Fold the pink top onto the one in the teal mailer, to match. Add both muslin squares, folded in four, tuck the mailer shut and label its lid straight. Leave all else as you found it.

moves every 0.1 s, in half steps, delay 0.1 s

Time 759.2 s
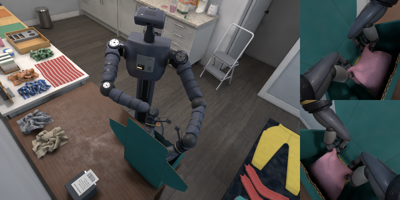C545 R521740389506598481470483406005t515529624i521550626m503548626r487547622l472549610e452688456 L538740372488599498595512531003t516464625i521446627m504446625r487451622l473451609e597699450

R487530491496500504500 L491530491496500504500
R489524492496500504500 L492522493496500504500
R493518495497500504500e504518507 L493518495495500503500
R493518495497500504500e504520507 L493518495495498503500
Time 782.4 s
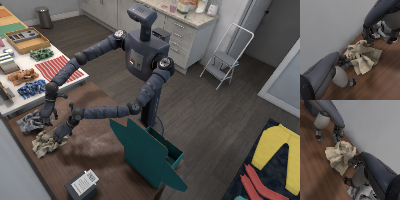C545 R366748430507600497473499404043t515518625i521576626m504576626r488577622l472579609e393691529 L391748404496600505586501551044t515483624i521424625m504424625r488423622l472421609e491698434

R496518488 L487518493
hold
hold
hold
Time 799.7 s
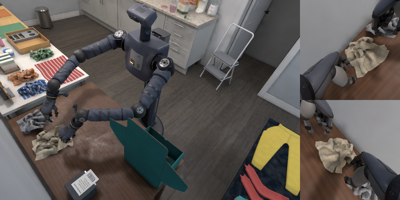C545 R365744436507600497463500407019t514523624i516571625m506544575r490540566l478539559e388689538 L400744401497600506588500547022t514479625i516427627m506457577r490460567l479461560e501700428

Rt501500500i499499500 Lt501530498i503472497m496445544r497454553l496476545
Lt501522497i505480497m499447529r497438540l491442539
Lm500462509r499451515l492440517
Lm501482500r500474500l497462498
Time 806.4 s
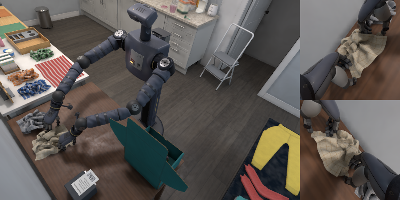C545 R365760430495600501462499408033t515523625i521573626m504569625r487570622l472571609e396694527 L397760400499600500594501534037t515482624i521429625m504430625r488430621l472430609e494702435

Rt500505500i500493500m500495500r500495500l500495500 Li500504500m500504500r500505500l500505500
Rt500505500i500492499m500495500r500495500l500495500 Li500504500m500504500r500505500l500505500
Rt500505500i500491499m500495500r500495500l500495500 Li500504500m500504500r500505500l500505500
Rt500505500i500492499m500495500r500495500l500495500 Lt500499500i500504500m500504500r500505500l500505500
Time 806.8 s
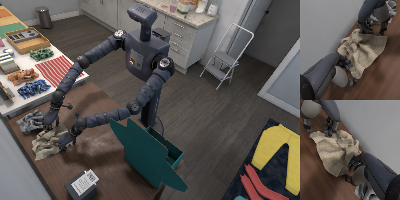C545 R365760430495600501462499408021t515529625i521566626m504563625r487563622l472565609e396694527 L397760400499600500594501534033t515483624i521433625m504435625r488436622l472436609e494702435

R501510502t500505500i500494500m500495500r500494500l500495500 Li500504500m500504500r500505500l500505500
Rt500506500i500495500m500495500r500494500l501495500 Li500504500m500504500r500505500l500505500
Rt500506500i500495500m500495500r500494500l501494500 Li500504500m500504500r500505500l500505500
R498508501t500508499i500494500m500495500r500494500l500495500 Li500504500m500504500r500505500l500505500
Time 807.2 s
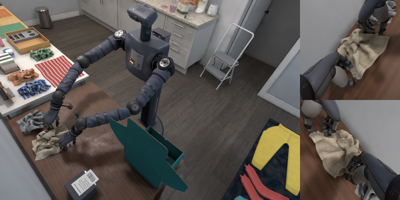C545 R365760430495600502462500408011t515532625i521558626m504556626r487556622l472559609e396694527 L397760400499600500594501534028t514482624i521437625m504440625r488443622l472442609e494702435

Rt500509499i500494500m500494500r500494500l500495500 Li500504500m500504500r500505500l501505500
Rt500508499i500494500m500494500r500494500l500495500 L502512499i500504500m500504500r500505500l501505500
Rt500506500i500494499m500494500r500495500l500495500 L502512499i500504500m500504500r500505500l501505500
Rt500508499i500494498l500496500 Li500504500m500504500r500505500l500503500
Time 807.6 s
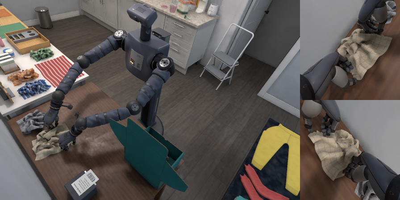C545 R365760430495600502462500408000t515538625i521552626m504549626r487549622l472552609e396694527 L397760400499600500594501534024t514482624i521442625m504445625r488449622l473449609e494702435

Rt500508499 Li500504500m500504500
Ri499497499 L502510499i500504500m500504500
Rt502520492i498489496m501495497 Li500504500m500504500
R497510499t504535482i497481491m501490494 L502512499i500504500m500504500
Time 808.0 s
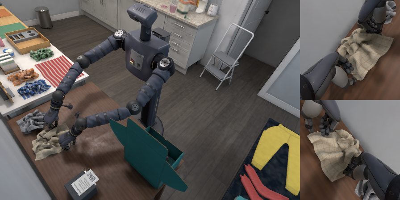C545 R365760430495600502462500408000t515540626i521552626m504547626r487547622l472549609e396694527 L397760400499600500594501534018t514482624i521447625m504450625r488453622l472451609e494702435

Rt507544473i497474487m501488492 Li500504500
Li500504499
Rt507538476 Lt501484498m500501499
Rt507535477 Lt503467492i499510495m500505497
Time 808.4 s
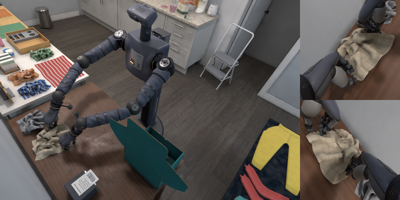C545 R365760430495600502462500408000t514549623i522547625m504548625r487547622l472549609e396694527 L397760400499600500594501534014t515482624i521453625m504454625r488453622l472451609e494702435

Lt505454483i498517491m501509495
R500508500 L499508498t505461481i498518490m501510495
R500510500 Lt505463482i498520490
Lt505463481i497521488
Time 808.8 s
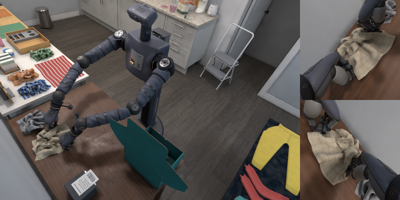C545 R365760430495600502462500408000t513549622i522547625m504548625r487547622l472549609e396694527 L397761400500600500594500534000t515467623i521454624m505460621r488453622l472451609e494702435

L500510500t505464481i497523487
Lt505463480
Lt505464481
hold
hold
R498510501
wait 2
R498512501
L503510501
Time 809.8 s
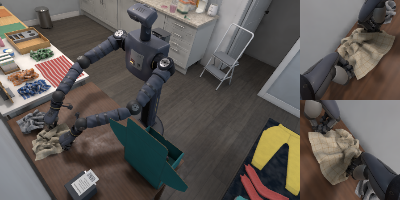C545 R365760430495600502462500408000t513549622i522547625m504548625r487547622l472549609e396694527 L397760400499600500594501534000t516464622i521452625m505460622r488453622l472451609e494702435

hold
R499510503
hold
hold
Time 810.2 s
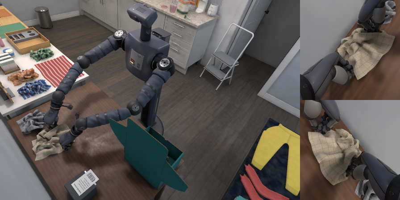C545 R365760430495600502462500408000t513549622i522547625m504548625r487547622l472549609e396694527 L397760400499600500594501534000t516464622i521452625m505460622r488453622l472451609e494702434

hold
hold
hold
L501510502
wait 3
R498500505501500497500 L503500501
R497488508500500496500 L505488502503502496500
R497478508 L504476500t505464481
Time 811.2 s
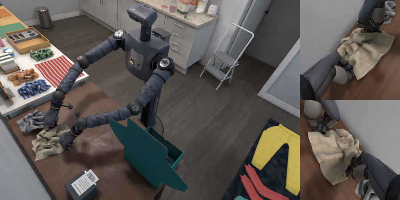C545 R365760431496600502462500408000t513549622i522547625m504549626r487547622l472549609e395694528 L397760400499600500594501534000t516463622i521452625m505460622r488453622l472451609e495703434

R500470509498498496500 L505468502503500501500
R503466514497498495500 L513468509503498501500
R500466522498500492500 L521468514504498500500
R501466524498500492500t502494502i499503501m500502500r500504500l500503500 L522466513505498502500
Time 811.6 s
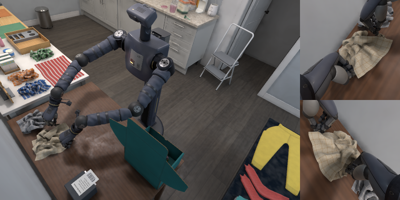C545 R365754433500600501463500407000t513549622i522547625m504549626r487547622l472549609e391692534 L400754401500600502594499534000t516463623i521451625m505460622r488453622l472451609e500703431

R501468524497500495500l500504500 L521468514505498502500
R501480515498500496500 L513480509
R499492507t503510496i499493497m501496498
Rt503512495i500492497m500496498
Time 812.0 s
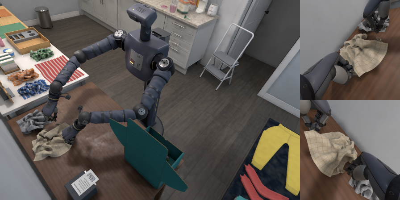C545 R366748438503600499463501407000t513546623i521551626m504551626r487551622l472553609e388691539 L403748404499600505594499535000t516463623i521451625m505460622r488453622l472451609e504703428

Rt503509496i500493497m500497498
Rt502504498i500496499m500498499
Rt501498500i499500500m500500499
Rt501497500i500501500m499500500
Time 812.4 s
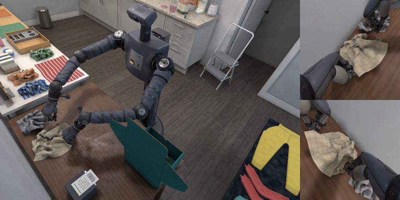C545 R365748438503600499463501407000t513548622i523550626m503551626r487551622l472553609e388691539 L403748404499600505594499535000t516463623i521451625m505460622r488453622l472451609e504703428

hold
hold
R504498500 L513498500500494500500
R508496503500498500500t500493501i501504501m500505501r500505500l499505501 L527498500500488500500
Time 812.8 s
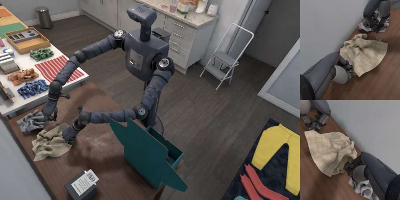C545 R365748438503600499463501407000t513546622i523551625m502551626r487551622l472553609e388691539 L403748404499600505594499535000t516463623i521451625m505460622r488453622l472451609e504703428

R511494504498496501500t500479502i501517503m499517502r499517501l499515501 L533498499501486502500
R511494504t500469502i502526502m500525501r500526500l500525500 L530498498499486503500
R508496503500498500500t501474501i499524500m500521500r501520499l501521499 L530498498500486500500
R508496503500496500500i499515498m502514499l501513499 L530498498500486500500
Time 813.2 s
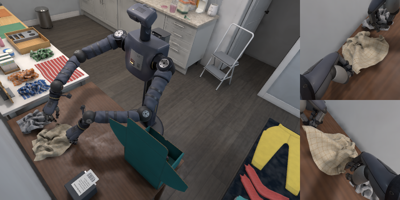C545 R367747438503600499464500407033t513523624i524570628m502570627r487571623l471572610e387691540 L410748403498600504589500545000t516458621i521453625m505460622r488453622l472451609e512706426

R510496502i498506499r500506499l501506499 L530500501500488500500
R511498504500496500500i499502499m501503499 L528502502500490500500
R511498504t501500500 L528502502500490500500
R510498502500498500500i499500499 L528500502500490500500
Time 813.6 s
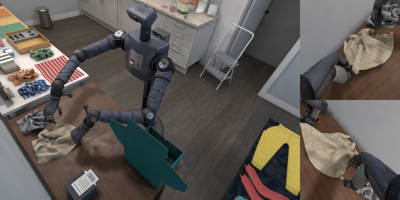C545 R369747438503600499467500406052t514513624i522580626m503580626r488579621l472581609e387691541 L415748403497600504585500552000t515458621i521452625m505459622r488453622l472451609e517708426

R510500502500498500500 L526500503500492500500
R510500502500496500500t501501501i499499500m501499500 L525502501500492500500
L516502501
hold
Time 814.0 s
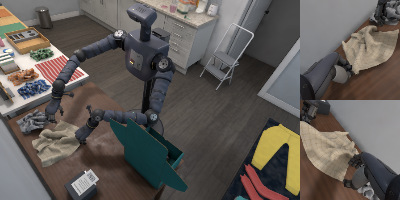C545 R371746439503600499469500405051t515514624i521580626m504580626r487580621l472582609e387691542 L422748403497600504581501559000t515458621i521452625m505459622r488453622l472451609e523710425

hold
hold
hold
R498512501500486500500
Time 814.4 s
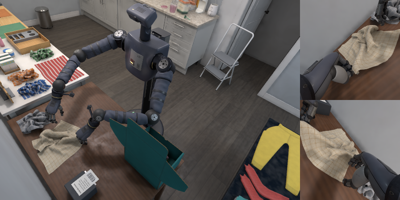C545 R371746439503600499469500405050t515514625i521579626m504579626r487580621l472582609e387691542 L422748403497600504581500559000t515458621i521452625m505459622r488453622l472451609e523710425

R497524504500474500500
R497530504501468502500
R497528504501468502500
R498524501500478500500
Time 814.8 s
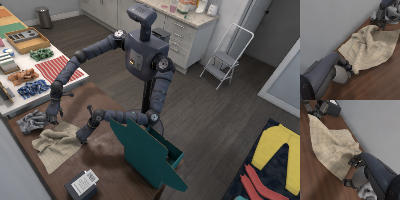C545 R371751439502600500488500401050t515514625i521579626m504579626r487580621l472582609e388693541 L422748404497600504581500559000t515458621i521452625m505459622r488453622l472451609e523710425

R498520501500486500500
R499520503500490500500
R499520503500492500500
R500518500500492500500
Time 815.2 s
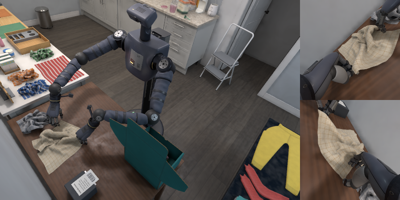C545 R370757440503600500499500400050t515514625i521579626m504579626r487580621l472582609e390696539 L422748404497600504581500559000t515458621i521452625m505459622r488453622l472451609e523710425

R500516500500492500500
R498510501500494500500
hold
hold
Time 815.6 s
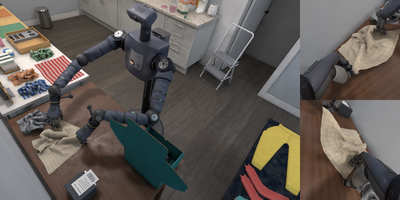C545 R370759440503600500503500400050t515514625i521579626m504579626r487580621l472582609e391697537 L422748403497600504581500559000t515458621i521452625m505459622r488453622l472451609e523710425

hold
R503502501
R501504502
R500506500
R500504500
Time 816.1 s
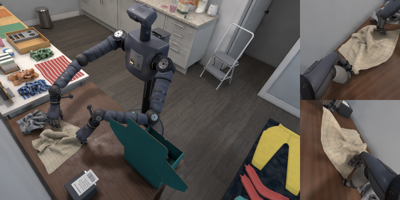C545 R370759440503600500503500400050t515514625i521579626m504579626r487580621l472582609e391697537 L422748404497600504581500558000t515458621i521452625m505459622r488453622l472451609e523710425

R502504499
R500504500
hold
hold
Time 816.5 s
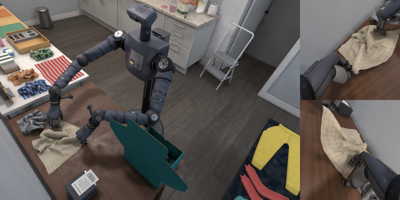C545 R370760440503600500503500400050t515514625i521579626m504579625r487580621l472582609e391697537 L422748404497600504581500559000t515458621i521452625m505459622r488453622l472451609e523710425

Rm499501500
R501506502
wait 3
R498506501i500500499m500502500
Rt500500499
Rm500502501
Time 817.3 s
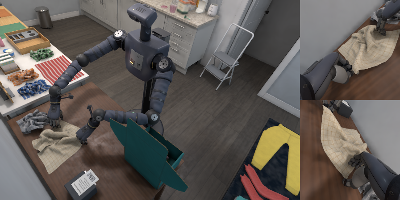C545 R370760440503600500503500400050t515514625i521579625m504579625r487580621l472582609e392697537 L422748404497600504581500559000t515458621i521452625m505459622r488453622l472451609e523710425

R500506500
hold
Rm500502501
Rt500505501i500496501m500496501r500495500l500495500
hold
Rt500505500i500495500r500495500l500495500
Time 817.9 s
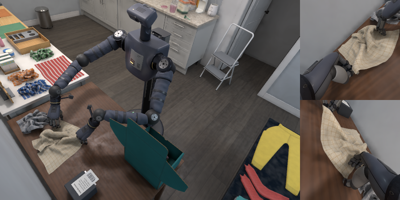C545 R370760440502600500503499400046t515516624i521577625m504578625r487577621l472579609e392697537 L422748404497600504581500559000t515458621i521452625m505459622r488453622l472451609e523710425

R499508503t500505500i500494500m500495501r500495500l500495500
Rt500505500i500494500m500495500l500495500
Rt500504500i500495500m500495500r500496500l500495500
Rt500505500i500494500m500495500r500496500l500495500
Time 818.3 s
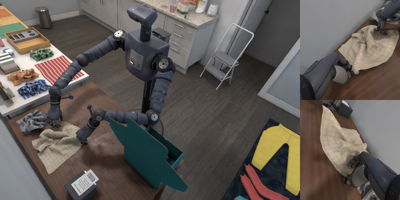C545 R370760440502600500503500400034t515521625i521570626m504571625r487571621l472572609e392697537 L422748404497600504581500559000t515458621i521452625m505459622r488453622l472451609e523710425

Rt500505500i500494500r500496500l500495500
Rt500506500i500494500m500496501r500496500l500495500
Rt499506500i500494500m500496501r500496500l500495500
Rt499507499i500494499m500495500r500496500l500495500
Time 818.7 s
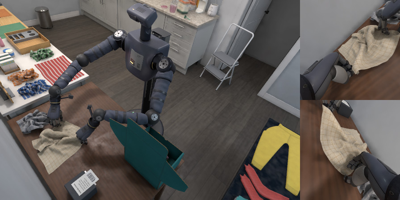C545 R370760440502600500503500400024t515526625i521563626m504566625r487566621l472566609e392697537 L422748404497600504581500559000t515458621i521452625m505459622r488453622l472451609e523710425

Rt500507500i500494500m500495500r500496500l500495500
Rt500506499i500495500m500495500r500496500l501495500
Rt500506499i500495500m500496500r500496500l501495500
Rt500508499i500494499m500495500r500496500l500495500
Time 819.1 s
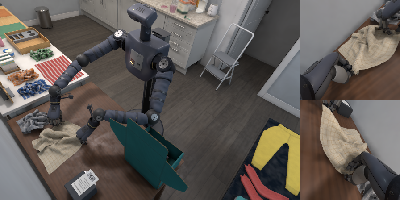C545 R370760440502600500503500400012t515531624i521557626m504560625r487561621l473559609e392697537 L422748404497600504581500558000t515458621i521452625m505459622r488453622l472451609e523710425

Rt500505500i500494500m500496500r500496500l500495500
Rt500504500i500495500m500496500r500496500l500495500
Rt500505500i500495499m500496500r500496500l500495500
R501510502t500505500i500495499m500496501r500495500l500495500
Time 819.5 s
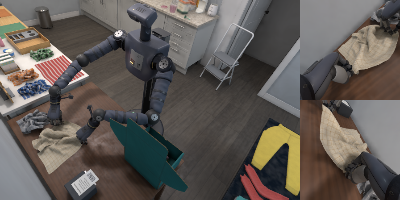C545 R370760440503600500503500400001t515536624i521551625m504554625r487556621l472553609e392697537 L422748404497600504581500559000t515458621i521452625m505459622r488453622l472451609e523710425

Rt500505500i500496499m500496501r500495500l500496500
R501508502t500506499m500495500r500495500
Rt500508499m500495500r500495500
Rt500508499r500495500
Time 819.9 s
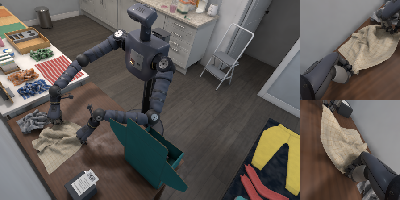C545 R370760440503600500503500400000t515538625i521549625m504549625r487550622l472549609e391697537 L422748404497600504581500558000t515458621i521452625m505459622r488453622l472451609e523710425

Rt500509499
hold
Rt502521492i499490496m501494497
R498508501t504536481i497482491m501490494
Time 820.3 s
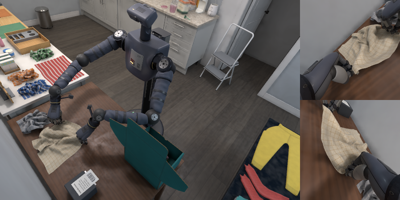C545 R371760440502600500503500400000t514541626i522548625m504547625r487547621l472549609e391697537 L422748404497600504581500558000t515458621i521452625m505459622r488453622l472451609e523710425

Rt507544473i496477487m501488493
hold
Rt506539475
R500506500
R500508500
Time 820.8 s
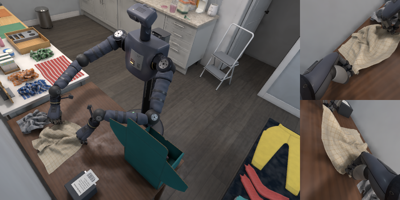C545 R370760440502600500503500400000t514547623i522548625m505546624r487547621l472549609e392697537 L422748404497600504581500559000t515458621i521452625m505459622r488453622l472451609e523710425

hold
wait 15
R499492503
R500484504501500502500
R498476505
